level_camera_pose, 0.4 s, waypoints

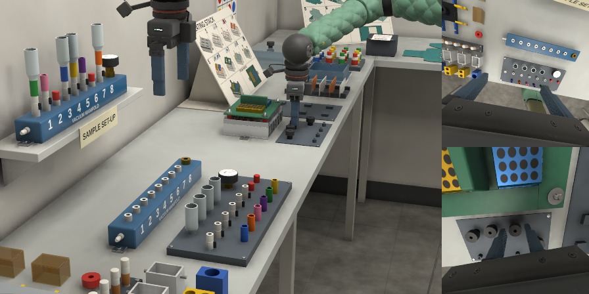R 218 649 2048, 0 100 0, 16 0 99, 38. L -91 349 1339, 0 100 0, 31 0 95, 110. Base. Camera 678, 0 34 94, 100 0 0
R554662762500600500516500599038 L477587585500600500531500595110 B500500500

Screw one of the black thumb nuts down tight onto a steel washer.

R554663762
